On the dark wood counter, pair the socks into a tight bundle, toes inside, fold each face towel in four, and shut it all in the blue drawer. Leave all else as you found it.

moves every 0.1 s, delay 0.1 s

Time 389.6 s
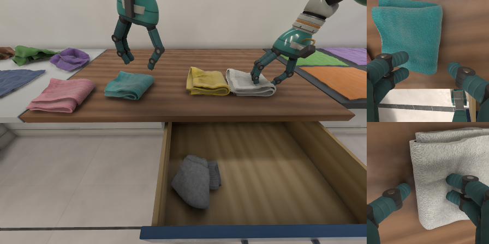C545 R569553353477597502403477506042t500470646i512529647m488529647e594491278 L470534344478597505595522477047t500533645i512468646m488468646e429465291 E500545

R497501500500500504500t500506500i500495500m500494500
R497501500500500504500t500505500i500495500m500494500
R497501500500500504500t500506500i500495500m500494500
R497501500500500504500t500506500i500495500m500494500
R497502500500500504500t500506500i500495500m500494500
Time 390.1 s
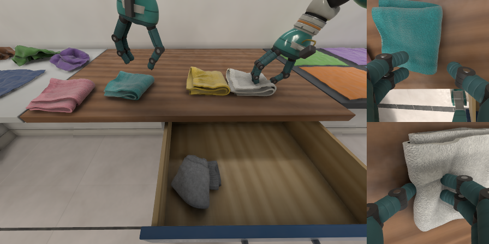C545 R568553353469595502405469506026t500479646i512522647m488521647e594492278 L470534344478597505595522477047t500533645i512468646m488468646e429465290 E500545

R498502500500500504500t500506500i500495500m500494500
R498502500500500504500t500506500i500495500m500493499
R497502500500500504500t500506500i500495500m500493499
R497501500501500504500t500506500i500495500m500493499
R497502500501500503500t500504499i500494499m500493499
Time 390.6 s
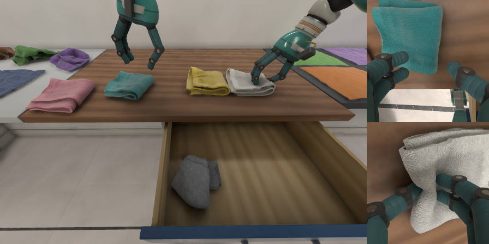C545 R566553353462592502408461505015t500485647i512517647m488516647e594493277 L470534344478597505595522477047t500533645i512468646m488468646e429465290 E500545

R498502500500500503500t500501499i500494499m500493499
Rt500501499i500493499m500498499 L500500500
hold
Ri500494499
R499501500i500498499m500497499
Rt500507497i500494498m500493498
Rt500512495i500490496m500490496
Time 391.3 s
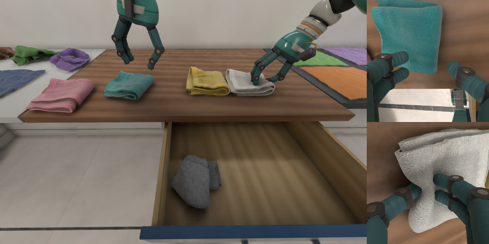C545 R566553353459591502409459505014t500484646i512514647m488515647e594493277 L470534344478597505595522477047t500533645i512468646m488468646e429465291 E500545

R500501500t500515493i500488495m500488495
hold
Rm500489496
Rt500513495
hold
R500499500500500500500
R501496500
R503491499500501501500
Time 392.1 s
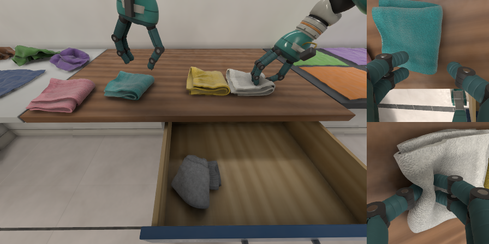C545 R566552353459591502409459505009t500486645i512513646m488513646e594493277 L470534344478597505595522477047t500533645i512468646m488468646e429465290 E500545

R504484498500502503500
R504478496500502503500
R505474494501504504500
R506472491501507504500
R507472488500511503500
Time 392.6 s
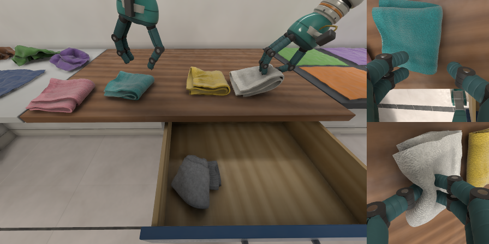C545 R568540351454588507412453511009t500487645i512512646m488512646e603492272 L470534344478597505595522477047t500533645i512468646m488468646e429465290 E500545

R507473486500514502500
R507476483500515502500
R507478481500516502500
R507483480500516501500
R507489479500515501500
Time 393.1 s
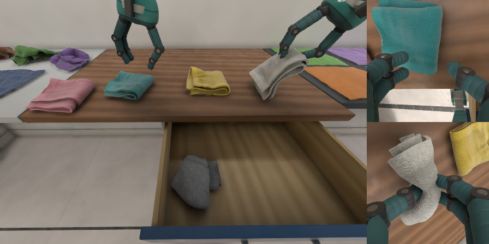C545 R572528343455587519419451533008t500487645i512512646m488513646e615492262 L470534344478598505595522477047t500533645i512468646m488468646e429465290 E500545

R506493478499515501500
R505495477499516500500
R504496477499516500500e519495474
R504498475499515500500
R504498474499515500500
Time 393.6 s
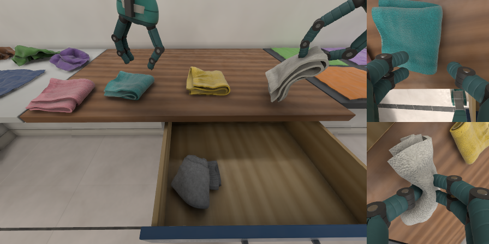C545 R575525329463587532434451557008t500487645i512512646m488513646e629491245 L470534344478598505595522477047t500533645i512468646m488468646e429465290 E500545

R504498473499516499500
R504498473499516499500
R503499473499515500500
R503499473499515500500
R503500474499516500500
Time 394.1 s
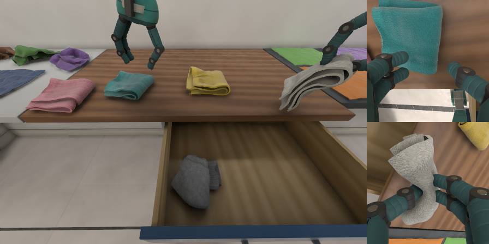C545 R577524315475588540453452574008t500487645i512511646m488513646e635487231 L470534344478598505595522477047t500533645i512468646m488468646e429465291 E500545

R503502475498516499500
R503505475497515499500
R503509475497515499500
R503513475497515500500
R502513477497514500500
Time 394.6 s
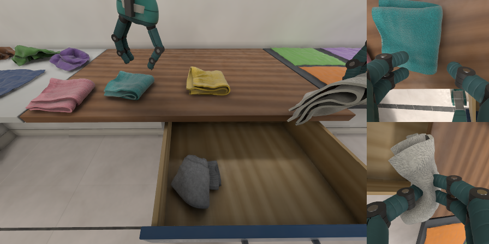C545 R579528301488590542476456586007t500487645i512511646m488512646e638485223 L470534344478598505595522477047t500533645i512468646m488468646e429465290 E500545

R502512480498513499500
R501511484498510499500
R501510486498508500500
R501508490499506500500
R501505493499504500500
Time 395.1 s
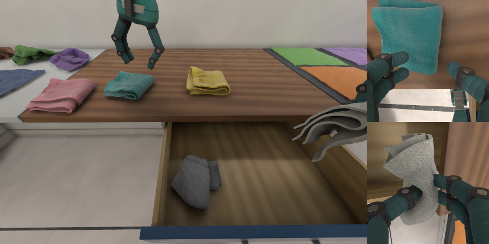C545 R580533293496591541491459591007t500487645i512511646m488512646e638487219 L470534344478597505595522477047t500533645i512468646m488468646e429465290 E500545

hold
R500501500500501500500
hold
hold
hold
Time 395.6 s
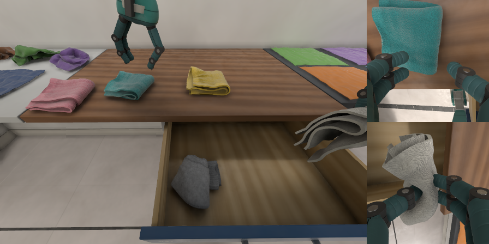C545 R580534292497591541493459591007t500487645i512511646m488512646e638488218 L470534344478597505595522477047t500533645i512468646m488468646e429465290 E500545

hold
hold
R499500499
hold
hold
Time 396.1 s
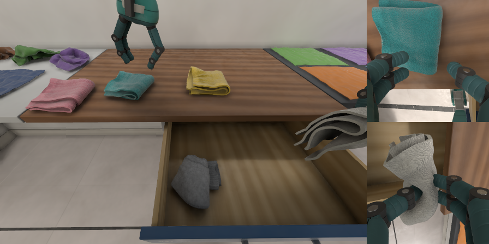C545 R580534292497591541493459591007t500487645i512511646m488512646e638488218 L470534344478597505595522477047t500533645i512468646m488468646e429465290 E500545

hold
hold
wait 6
R500503499
R500507498501501500500
R500512498501502500500
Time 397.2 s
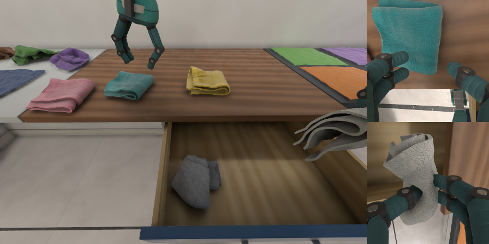C545 R580534291497591541493459591007t500487645i512511646m488512646e638488218 L470534344478597505595522477047t500533645i512468646m488468646e429465291 E500545

R500516498502503500500
R500520498503504500500
R500522498503504500500
R500523501506503500500
R500522503509502500500
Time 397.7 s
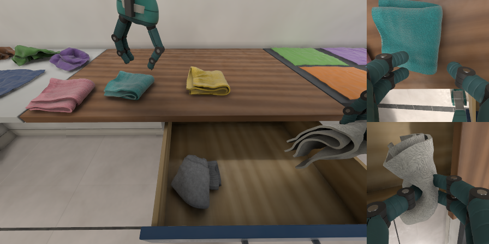C545 R580545291499589545498455589007t500487645i512511646m488512646e636497213 L470534344478597505595522477047t500533645i512468646m488468646e429465290 E500545

R500521506511501500500
R500520510512500500500
R500518514512500500500
R500516517512500501500
R500514519512500501500
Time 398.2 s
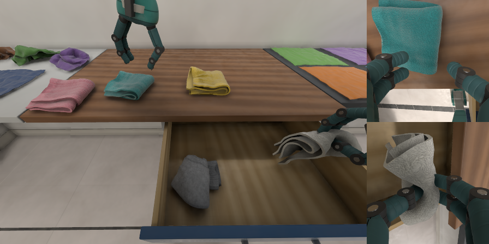C545 R580555295500579561499439579007t500488645i512512646m488513647e632505205 L470534344478597505595522477047t500533645i512468646m488468646e429465291 E500545

R500513517510500500500
R500515505
R500517492500501500500
R500517485497500500500
R500517483495500500500
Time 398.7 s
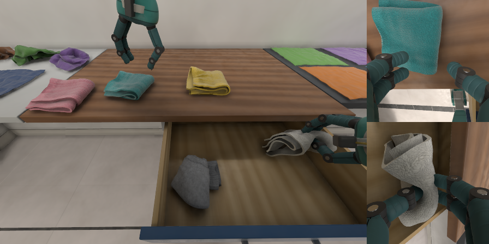C545 R580563300500571570499430571007t500488644i512512646m488513647e627513200 L470534344478597505595522477047t500533645i512468646m488468646e429465290 E500545

R500515484494500500500
R500512486494500500500
R501510488495500500500
R500508490496500500500
R500505493496500500500
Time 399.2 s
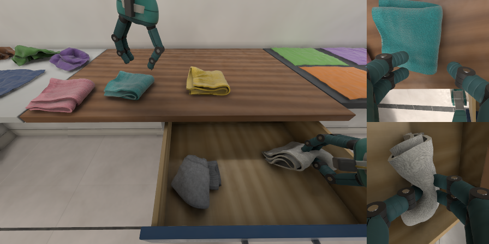C545 R580571292499578563499437578007t500488645i512512646m488513647e627512197 L470534344478597505595522477047t500533645i512468646m488468646e429465290 E500545

R500503495
hold
hold
hold
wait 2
R500501499499500500500
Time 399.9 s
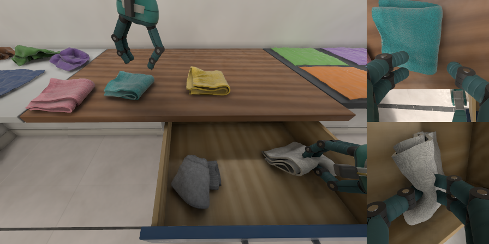C545 R580572289499580560499440580007t500488645i512512646m488513647e627512197 L470534344478597505595522477047t500533645i512468646m488468646e429465291 E500545

R500503498498500500500
R500505497497501500500
R500507496495501500500
R500509495494500500500
R500510494494500500500
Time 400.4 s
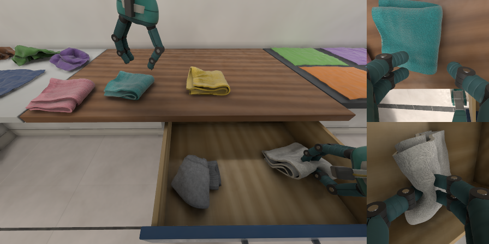C545 R580575288500583555500445583007t500488645i512512646m488513646e627512198 L470534344478597505595522477047t500533645i512468646m488468646e429465291 E500545

R500511494493500500500
R500511495493500500500
R500510497494500500500
R500509497495500500500
R500507498495500500500
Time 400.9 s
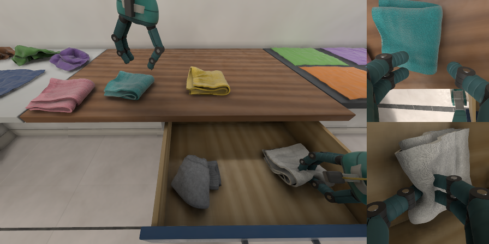C545 R580581285500589545499455589007t500487645i512511646m488512646e627513201 L470534344478597505595522477047t500533645i512468646m488468646e429465290 E500545

R500506498496500500500
R500505499497500500500
R500503499
hold
hold
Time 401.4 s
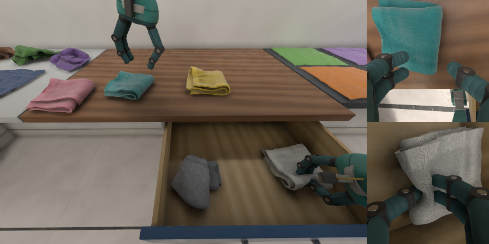C545 R580584284500591541499459591007t500487645i512511646m488512646e626513204 L470534344478597505595522477047t500533645i512468646m488468646e429465290 E500545

R500500500
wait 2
R500501499497500500500t500509496i500494498m500493498
R500501497494500501500t500498499i500504500m500504500
R500499497493500501500t500485500i500516500m500515500
R500499497494500500500t500481500i500520500m500519500
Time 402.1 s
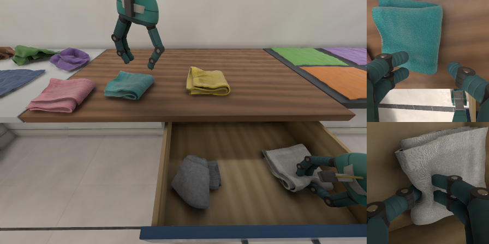C545 R580584283499593536500464593011t500485645i512513646m488514646e627513205 L470534344478597505595522477047t500533645i512468646m488468646e429465291 E500545

R500499498495500500500t500481500i500519500m500518500
R500499498495500500500t500490500i500510500m500510500
R500499498496500500500t500497500m500504500
R500499498496500500500
R500499497495500500500
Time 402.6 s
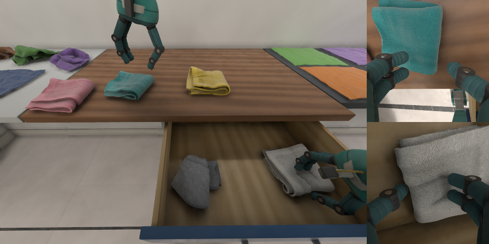C545 R580583282499596527500473596049t500466645i512532646m488532646e627512209 L470534344478597505595522477047t500533645i512468646m488468646e429465291 E500545

R500499498496500500500
R500499498496500500500
R500499498496500500500
R500498498496500500500
R500498498496500500500
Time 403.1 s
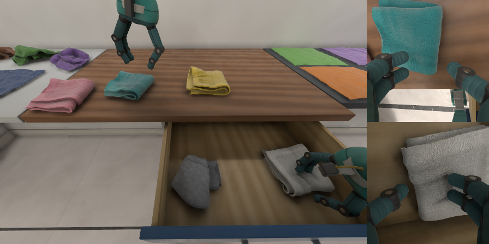C545 R580583280499598520500480598048t500467645i512532646m488532646e628512212 L470534344478597505595522477047t500533645i512468646m488468646e429465291 E500545

hold
hold
hold
R500497500
R500493500
R500488500499500499500
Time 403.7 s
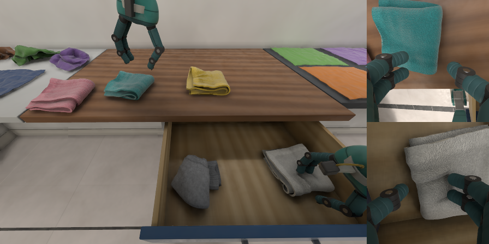C545 R580582280499599517500483599048t500467645i512532646m488532646e628511213 L470534344478597505595522477047t500533645i512468646m488468646e429465291 E500545

R500483500
R500478501
R500476501e507487507
R499475502
R498475504
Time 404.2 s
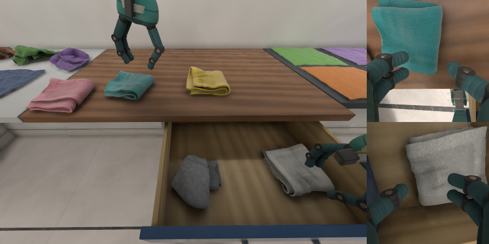C545 R580572280500599516500484599048t500467645i512532646m488532646e630507215 L470534344478597505595522477047t500533645i512468646m488468646e429465291 E500545

R498477505
R498480505
R498484505
R499487505
R499491504
